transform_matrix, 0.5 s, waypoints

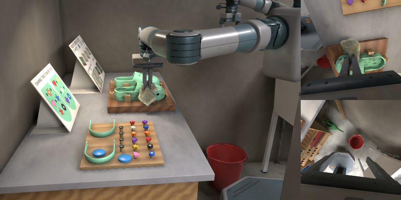R 507 -124 248, 0 0 -100, 0 -100 0, 128. L 423 533 102, 17 -12 -98, 52 85 -1, 9. Base. Camera -581 1276 501, 75 -57 -34, -60 -80 0
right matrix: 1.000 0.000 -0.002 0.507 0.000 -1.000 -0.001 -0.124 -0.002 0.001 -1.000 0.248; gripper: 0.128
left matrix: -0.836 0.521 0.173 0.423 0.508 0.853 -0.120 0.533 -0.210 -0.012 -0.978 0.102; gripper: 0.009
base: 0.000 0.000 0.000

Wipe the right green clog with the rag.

right matrix: 1.000 0.000 -0.003 0.507 0.000 -1.000 -0.001 -0.124 -0.003 0.001 -1.000 0.248
left matrix: -0.856 0.514 0.058 0.429 0.513 0.858 -0.034 0.479 -0.067 0.001 -0.998 0.117; gripper: 0.004
